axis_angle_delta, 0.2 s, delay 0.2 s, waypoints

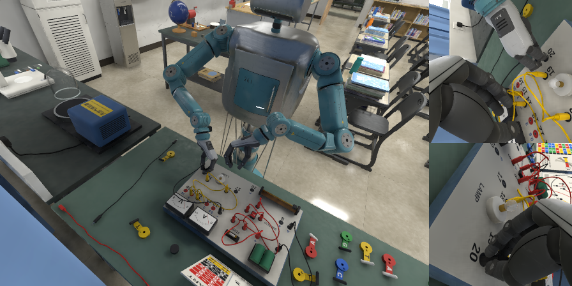R 476 -30 60, 36 -7 -93, 26 97 3, 3, tips 13 37 124, 24 52 125, 7 56 125. L 479 109 189, 44 12 -89, -26 97 0, 18, tips 15 -30 124, 24 -64 125, 6 -63 125. Base. Camera 993 284 793, -64 -35 -68, -54 84 8

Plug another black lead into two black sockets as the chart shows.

right position: -0.1 -0.3 -1.1; rotation: -0.92 0.36 -0.17 0.8; gripper: 0.0; thumb: 0.3 2.0 -0.8; index: -0.2 -0.8 -0.3; middle: -0.1 -1.1 -0.5
left position: 0.1 0.0 0.0; gripper: 2.5; thumb: -0.1 1.0 0.3; index: -0.1 -1.2 0.3; middle: -0.1 0.8 -0.6
base: 0.0 -0.1 0.0
